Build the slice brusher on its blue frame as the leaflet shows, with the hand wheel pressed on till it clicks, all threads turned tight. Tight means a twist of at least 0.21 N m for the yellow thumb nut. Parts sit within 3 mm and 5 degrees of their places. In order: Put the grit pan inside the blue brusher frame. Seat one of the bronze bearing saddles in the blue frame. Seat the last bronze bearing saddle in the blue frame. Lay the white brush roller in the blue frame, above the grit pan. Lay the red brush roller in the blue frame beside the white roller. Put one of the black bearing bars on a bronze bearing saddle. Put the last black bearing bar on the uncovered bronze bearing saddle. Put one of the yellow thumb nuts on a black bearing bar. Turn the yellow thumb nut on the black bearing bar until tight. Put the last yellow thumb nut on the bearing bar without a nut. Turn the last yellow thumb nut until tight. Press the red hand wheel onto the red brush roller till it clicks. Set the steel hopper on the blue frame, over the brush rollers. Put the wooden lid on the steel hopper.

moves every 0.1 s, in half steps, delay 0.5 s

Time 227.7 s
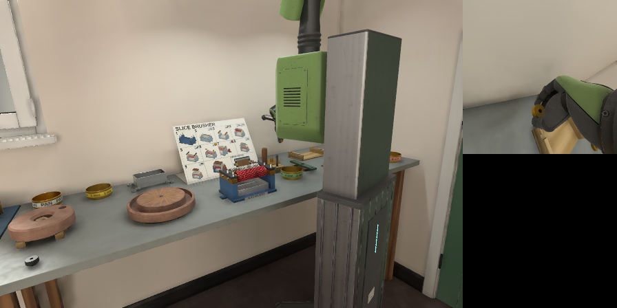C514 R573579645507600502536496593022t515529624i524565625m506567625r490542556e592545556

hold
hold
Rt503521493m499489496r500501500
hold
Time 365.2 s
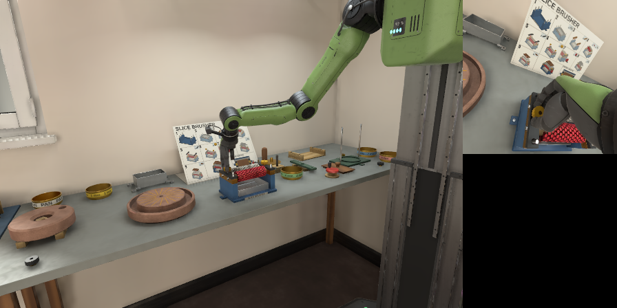C514 R493575504501599488496512599021t516527625i524561626m506565625r490543556e567517501

R504496499500500500500
hold
hold
hold
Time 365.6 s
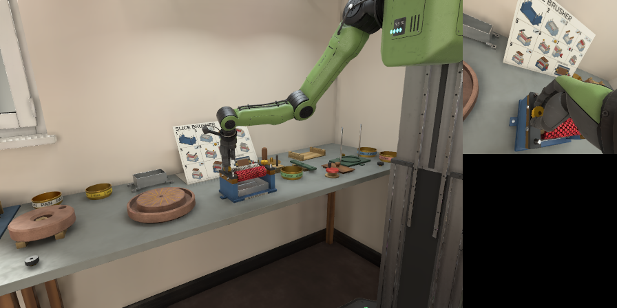C514 R493575505501599488499512599021t516526625i524561626m506564625r490543556e566517501

R505496496500498500500t499517495i499492497m500494498
R505496496500496500500t499507498i499497499m500497499
R505496496500494500500t500499500i500501500m500501500
R505496496500486500500t500498500i499502500m500502500
R505496496503450503500t499497500i500503500m500503500
R505500495508412506500t499497500i499503500m500504500
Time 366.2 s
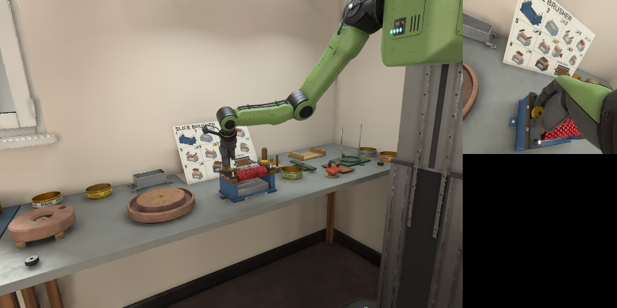C514 R493575505501599488499512599021t516526625i524561626m506564625r490543556e566517501

R505500496514390506500i500507499m500504500r500499504
R503500495519388509500t499500499m500502500r500497506
R503502495525388514500t499502499r500497507
R507502494526396518500i499500500r500499505
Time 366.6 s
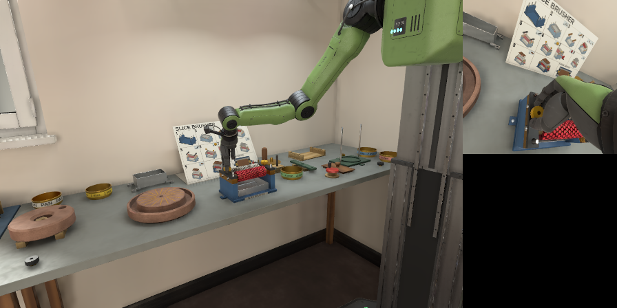C514 R494575504501599489490511599026t517524625i524564626m506566625r490543556e567517502

R507502496516432514500i500499500r500500504
R503500497
R499500498501496502500i500498500
Ri500498500r500500501
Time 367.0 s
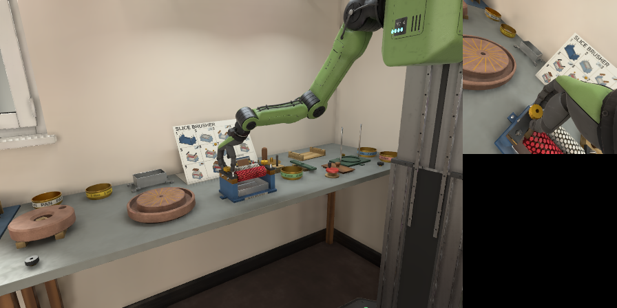C514 R494575505500600501424500565033t516522625i524571625m507570625r490541560e581518513

Rt499503500i500500501m500496500
Rt499504500i500501500
Rt500504500m500496500
Rt500504500m500501500
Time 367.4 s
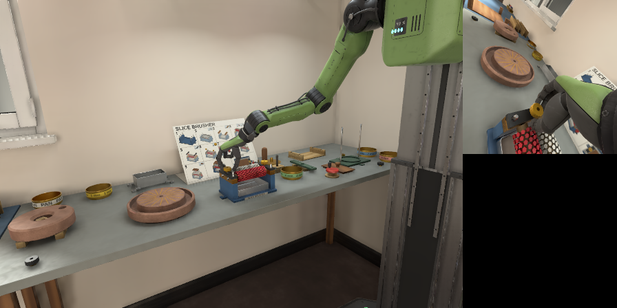C514 R495575504491599509405488530032t516523624i524571625m507570625r490540565e589515523

Rt500504500m500501500
hold
Ri500498499m500497499
Rt501508498i500495499m500494498r500500498
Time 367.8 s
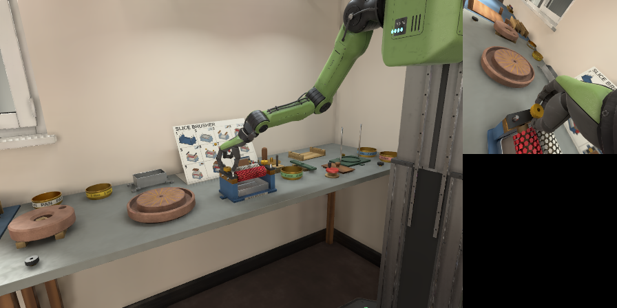C514 R495575504491599509405488530028t515526624i524571626m507568625r490540566e589515523

Rt501514495i499492498m499491497r500500497
Rt501515495i499492498r500500497
R499500498498508499500t501515495i499492498m499492497r500500497
R494500500487546491500i499492499r500500497
R491498498477588483500r500500497
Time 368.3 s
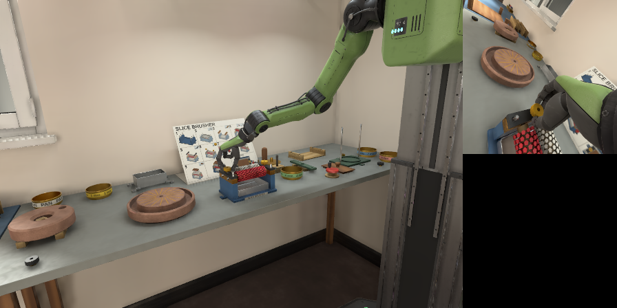C514 R495575504491599509405488530024t515530624i524571625m507567625r490540566e589515523

R491498498472612483500i499493499m500493498r500500497
R492498500475618486500
R494498502483618490500t505517495i499495499r500501497
R496498499490610492500
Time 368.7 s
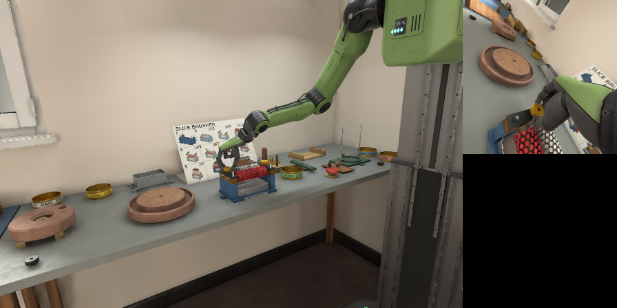C514 R495575504492599508407490535022t514531624i524569625m506566625r490540562e589515522

R495498497495572495500
Rm500495499r500501499
hold
hold
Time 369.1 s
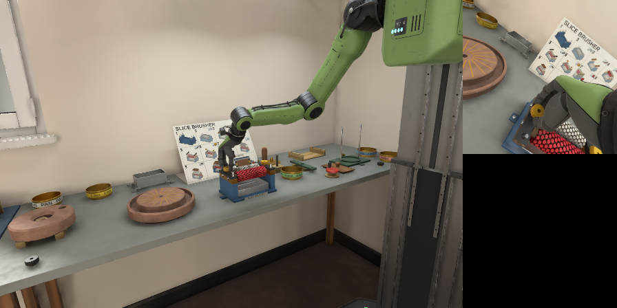C514 R494575504502600492458508591022t512529624i524567625m506565624r490540559e577519509

R500500500500500500500r500501499
hold
hold
hold
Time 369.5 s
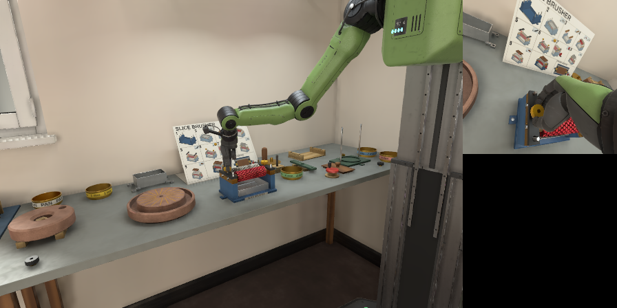C514 R494575504501599488499512599022t514529624i523568625m505565624r490542556e566517501

R500500500500500500500
hold
R500500500
hold
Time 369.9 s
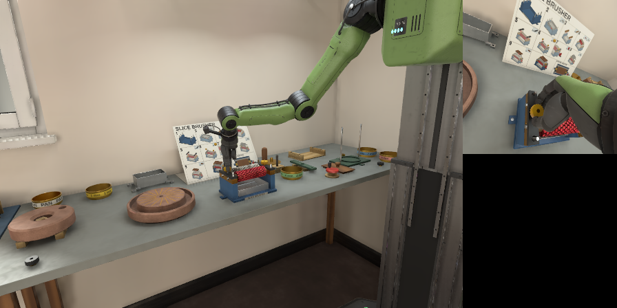C514 R494575504501599488499512599022t515529624i523568625m506565624r490543555e567517501

Rt501513496i499496499m500497499
R496500499498498501500t500504499i500499500m500499500
R493500498498496501500t500499500i500501500m500501500
R493500498498494501500t500498500i500503500m500503500
R495500497501482502500t501498500i500503500m500503500
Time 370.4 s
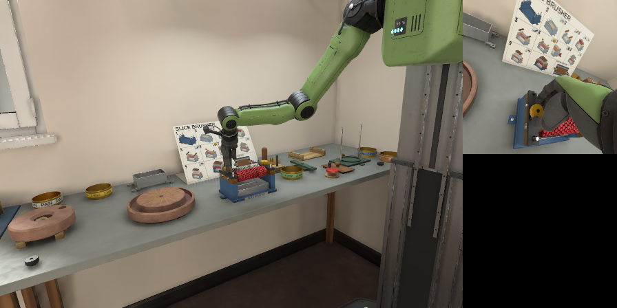C514 R494575504501599488499512599022t516529624i523568625m506564624r490543555e567517501

R499500498503446503500i500501500
R501500498508410506500i500498500m500501500
R505500495515390508500i500498500
R505502495520386511500
R505502495525388514500t500499500r500499503
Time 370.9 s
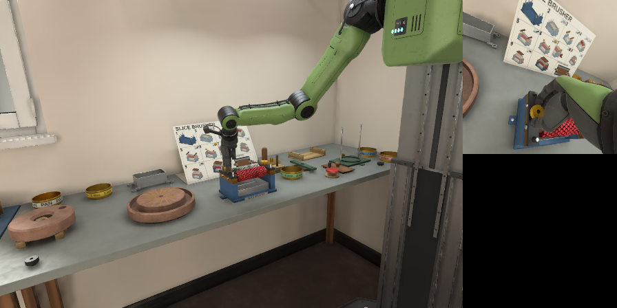C514 R494575504501599488497512599026t515526624i523569625m505566624r490543555e567517501

R505504496525400516500r500498505
R505502496516438512500m500501500
R503502497506476507500i500501500r500499504
hold
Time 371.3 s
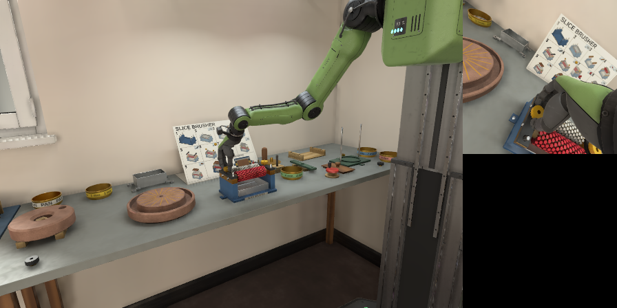C514 R494575504503600495445506584028t516525624i523569625m505568624r490543555e577518510

hold
hold
hold
hold
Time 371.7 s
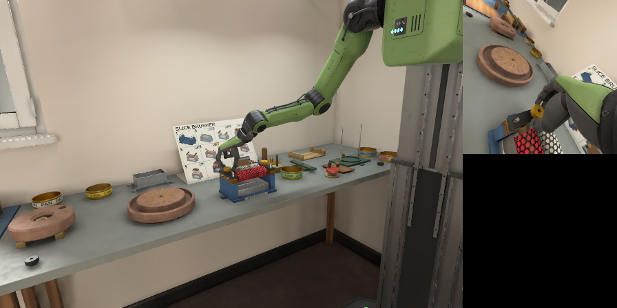C514 R494575504491599510405489530030t516524624i523569625m505569625r490541560e589515522

R499500498500500500500
R499500498
hold
hold
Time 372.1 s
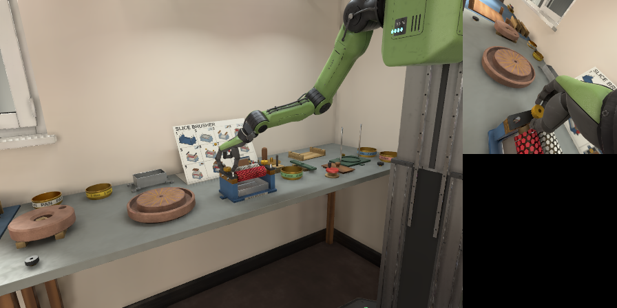C514 R494575504491599510405489530030t516524624i523570625m505569625r490541562e589515522

Rt499505500i500496500m501496501r500500504
hold
Rt500505500i500496500m501501500
Rt500501500i500499500m500499499
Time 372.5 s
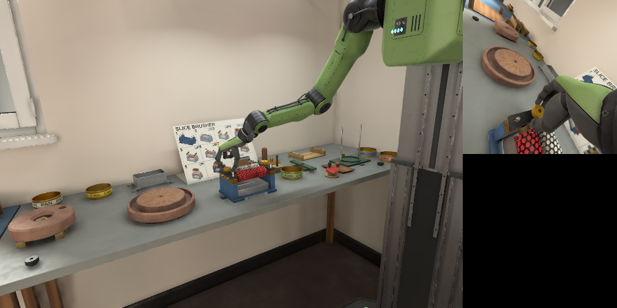C514 R494575503491599509405489530030t516524624i523570625m505569625r490541562e589515522

Rt501507498i500497499m500495498r500500499
Rt501513496i499494498m499491497r500500497
R500500500498510499500t501512497m500492498
R499498502487550491500r500500497
R497498505477592483500r500500497
R497498503475614484500t501512497i499494499
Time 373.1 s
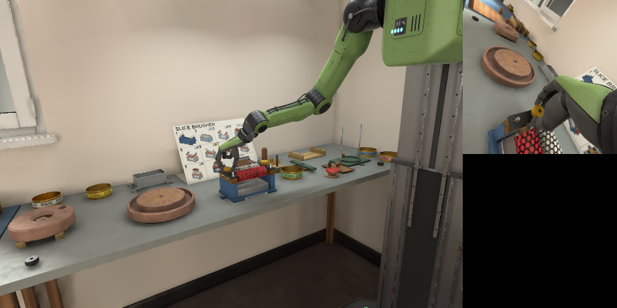C514 R494575503491599509405489530025t515528625i524567625m506568625r490541566e589515522

R497498503478618487500t501514496r500500497
R499498502483618490500t501515496i499494499m499493498
R501498502490606492500t502517495m499492498r500501497
R500498500496566495500
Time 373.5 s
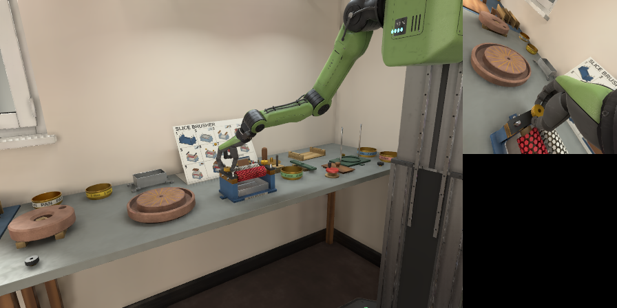C514 R494575504499600502420498559023t515529624i524566625m507567625r490541562e584517516

Ri499493498r500501498
R502498499500504500500r500501498
hold
hold
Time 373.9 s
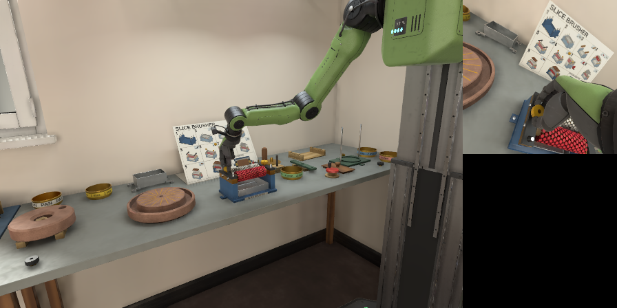C514 R494575504502599489480511597022t515529624i524566625m506567625r490541559e572518505

hold
R502498499
hold
hold
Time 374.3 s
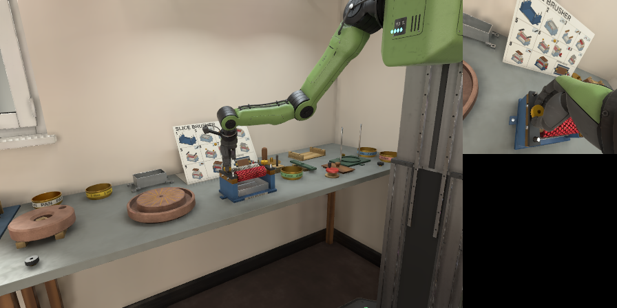C514 R494575504501599488500512599022t515528625i524565625m506566625r490542556e566517501

R499500498500498500500t500514496i499495499m500496499r500501500
R499500496500496500500t500506499i500498500m500498500r500501500
R499498496500492500500t500499500i500501500m500501500r500499500
R499500496500484500500t500498500i500502500m500502500r500499500
R499500498503450503500t500497500i500503500m500503500
R501500496506412507500i500503500m500503500
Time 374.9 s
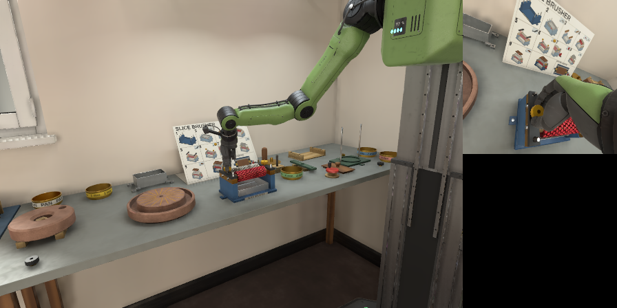C514 R494575504501599488499512599022t516528625i524565625m506565625r490543556e567517501

R503500497513392509500
R505502496520388511500t500498500i499500500r500499503
R505502495525388514500r500499505
R504502493525396516500t499500499r500498508
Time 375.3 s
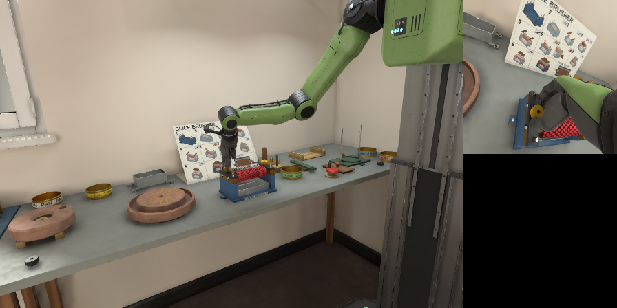C514 R494575504502599488490512599027t516526625i524567625m506567625r490542556e569518503

R505502495516432512500r500499506
R503502497506472507500
hold
Ri501499500
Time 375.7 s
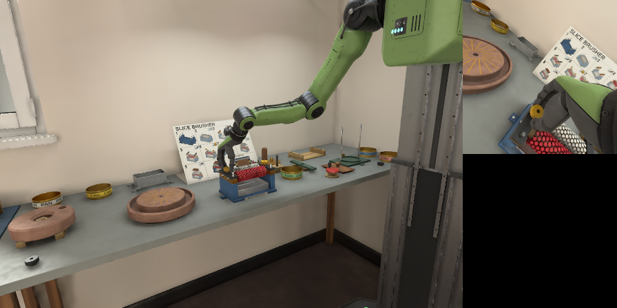C514 R494575504501600499431502572031t516524625i524570625m506570625r490542556e581518513

Rt500503500i501500500m501496500r500500502
Rt500504500i500501500m501495500
Rm501500500
Rt500503500m500500499
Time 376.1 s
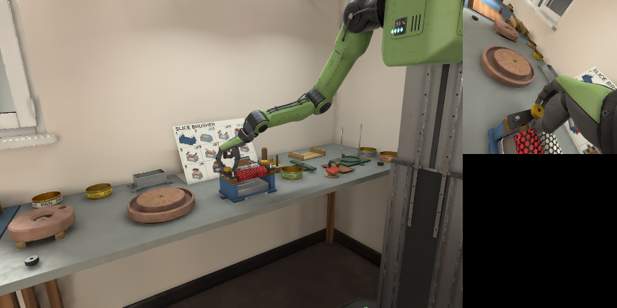C514 R495575504491599510405489529031t515524624i523570625m506570625r490540564e589515522

Rt500503500
Rt500503500
Rt500501500i500499500m500498500
Rt500505499i500496500m500495499r500500498
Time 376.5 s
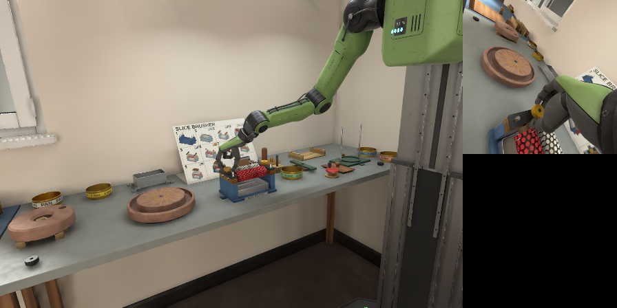C514 R495575504491599509405489529028t515526624i524570625m507569626r490540566e589515522

R498498501498508499500i500496499r500500497
R494498502487546491500t501507498i500496499m500494498r500500497
R492500502477590483500t501509498i499496499r500500497
R494498502473612485500t501511497m499494498r500500497
R494498502478618487500t502514496i499496499r500500497
R497498503483618490500t503515495i500495499m499494498r500500497
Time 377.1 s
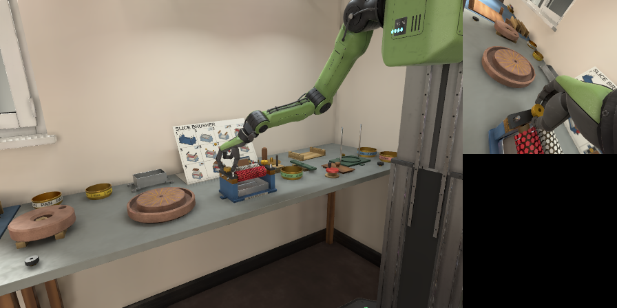C514 R495575504491599509405489530026t515529624i524570625m507569625r490540566e589515522

R497498503489610491500t503517495m500493498r500501497
R498498501496572495500i499495499
Rr500501498
R500498500500504500500r500501498
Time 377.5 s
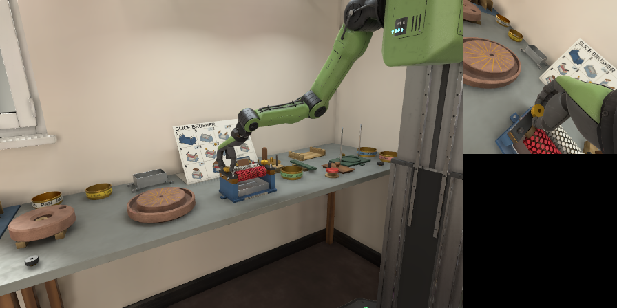C514 R494575504501600498432502573024t514529624i523568625m507567625r490540561e580518513

hold
Rt502511497i500497500m500495499
R498498499500498500500t500504499i500499500m500499500r500500501
R498498499500496500500t499499500i500501500m500501500
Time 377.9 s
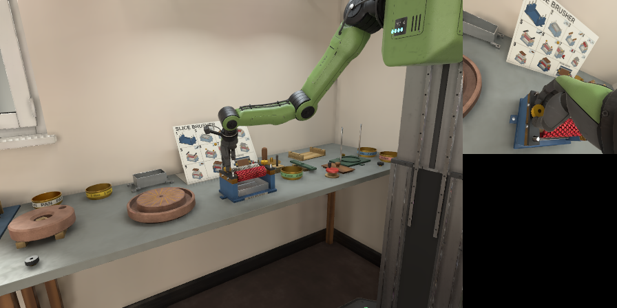C514 R494575504501599488497512599023t514529624i524567625m506567625r490541558e567517501

R499500498500494500500t500498500i500502500m500502500
R499500498500486500500i500502500m500502500
R500500500503450503500
R501500498508412506500i500499500
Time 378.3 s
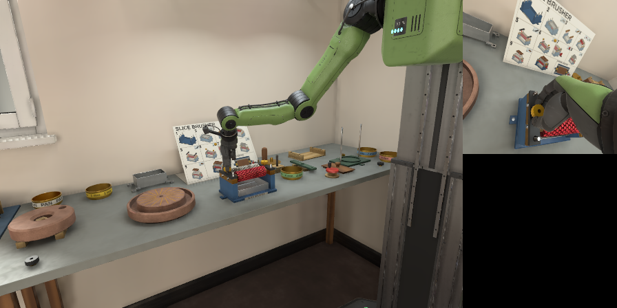C514 R494575504501599488499512599023t514529624i524567625m506567625r490542556e566517501

R505502496513392509500i500498500m500499500
R505502496520388511500t499500500
R505502496525388514500
R505502495526394518500
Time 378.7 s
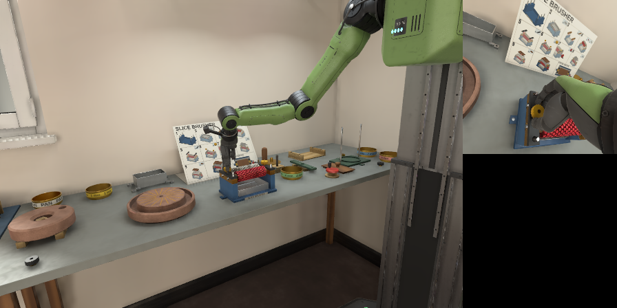C514 R494575504502599488494512599028t514526624i524569625m506569625r490542557e567517501

R505502495518432514500
R503502497508472506500
hold
Ri499498499
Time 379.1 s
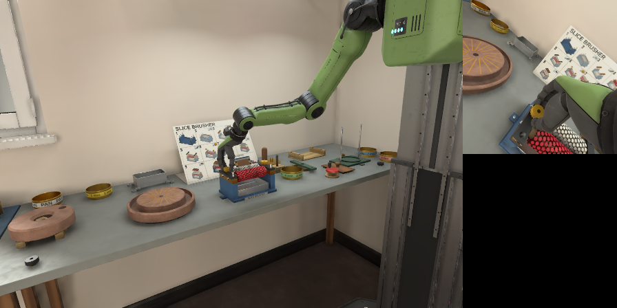C514 R494575504500600501425500566028t514526624i524568625m506569625r490542557e584517516

Rt501504500i499500500m500496500r500498509
R502500499t501505500i500501500
Rt501505500m500495500
Rt501505499i500497500m500498499
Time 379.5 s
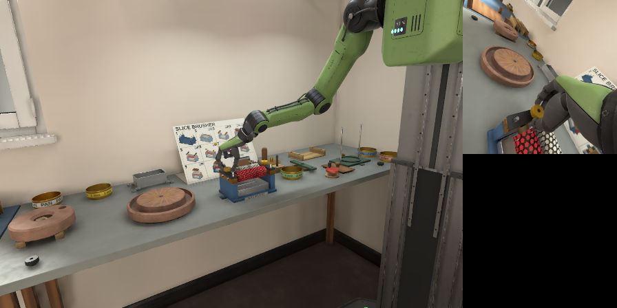C514 R494575504491599510405489529028t514526624i524569625m506569625r490542557e589515522

Rt502511496i499494499m500494497r500500498
Rt502517494i499492498m500492496r500500497
R500500500498508499500t502516495r500500497
R498498501487546491500t502516495i499492498m500491497r500500497
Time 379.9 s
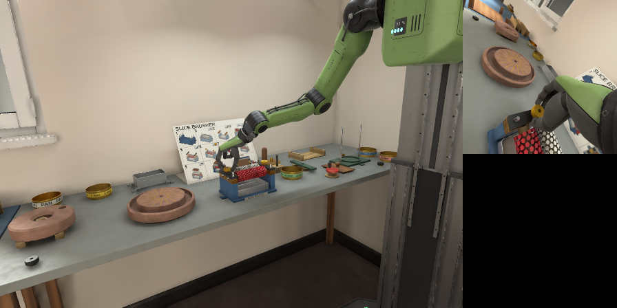C514 R494575504491599510405489530025t514528625i523569625m506567626r490540565e589515522

R496498501477590485500r500500497
R494498502473612485500r500500497
R496498501478618487500
R498498501483618490500i499494499m499493498r500501497
R498498499489610491500
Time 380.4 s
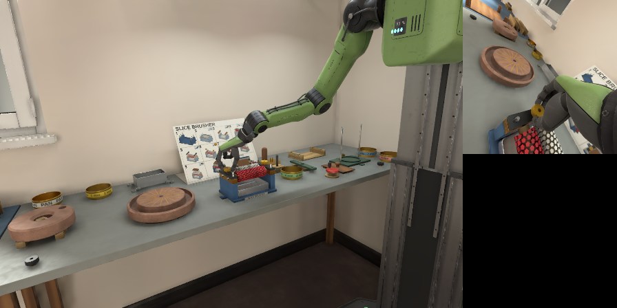C514 R494575504494600507409492541023t515530624i524568625m506567625r490540562e587516520

R498500499494572493500
R499500498t502517495r500501498
R499500498500504500500
hold
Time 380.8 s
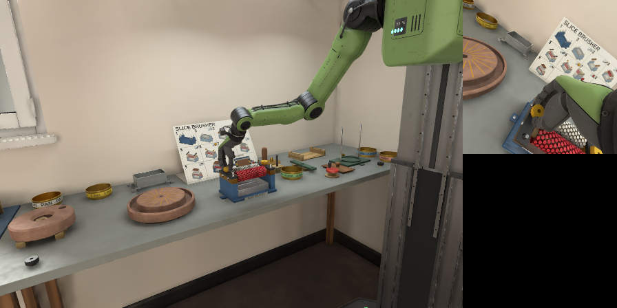C514 R494575504502600492458508591022t514529624i523567625m507566624r490540559e577519509

Rt501517495r500501499
hold
hold
R498502494498500501500
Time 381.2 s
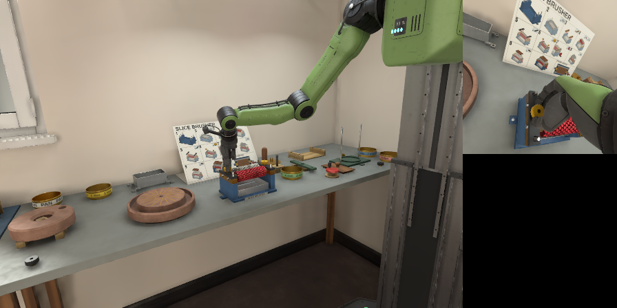C514 R494575504501599488499512599023t514529624i523567625m506566624r490542556e566517500

hold
hold
R498500494500498500500t501513497i500495499m500495499
R498500494500496500500t500504499i500498500m500498500
R498502494500494500500t500499500i500501500m500501500
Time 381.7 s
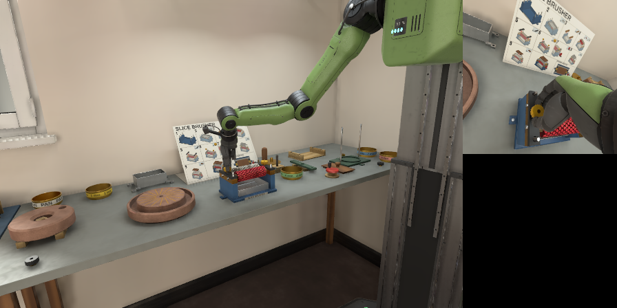C514 R494575504501599488499512599023t514529624i523567625m506565624r490543555e566517501

R499502496500484500500t500498500i500502500m500502500
R499502496501450504500t500497500i500503500m500502500
R499502496506412507500t500498500
R503500495513392509500i499500500
R503500495520388511500i500498500
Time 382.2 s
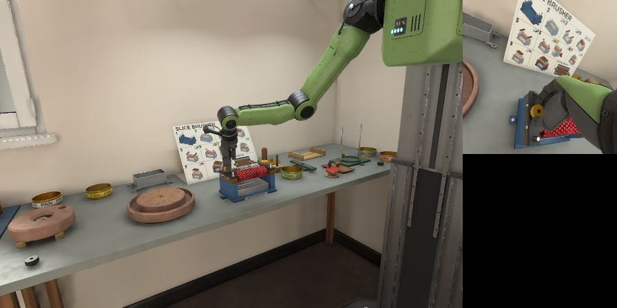C514 R494575504501599488498512599024t514528624i524568625m506566625r490543555e567517501

R505502495525388514500i500498500
R505502495526396518500
R505502496518434512500
R503502497506474507500
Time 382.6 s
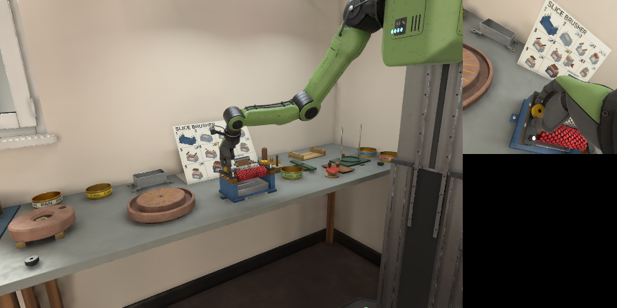C514 R494575503503600491465510593029t514526624i524571625m505569625r490543555e573519506

R499502498501496502500
hold
R499500498m500500499
hold
